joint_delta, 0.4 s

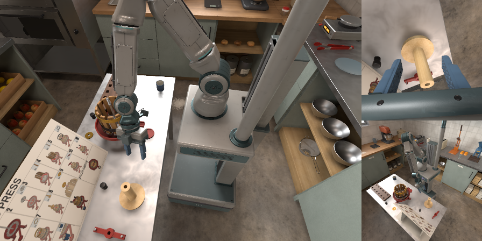R joints 1 33 37 137 17 10 116, 326 267 180, -10 38 -92, -97 17 18, 60. Torso joints 600. Base. Camera 101 567 840, 9 -60 -80, -99 -17 1

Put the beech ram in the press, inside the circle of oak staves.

R153483261387415587617500 B500500500
